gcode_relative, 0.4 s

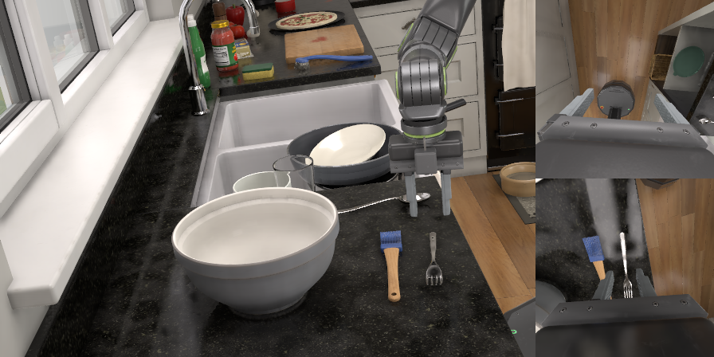R 578 -491 87, 0 0 -100, 18 98 0, 40. L 596 -68 224, 0 0 -100, 0 -100 0, 110. Camera 1678 -660 641, -92 -7 -39, -1 99 -15

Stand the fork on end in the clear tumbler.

T1 G91 G1 X-0.5 Y-0.3 Z-19.0
T2 G91 G1 X0.0 Y0.1 Z0.0
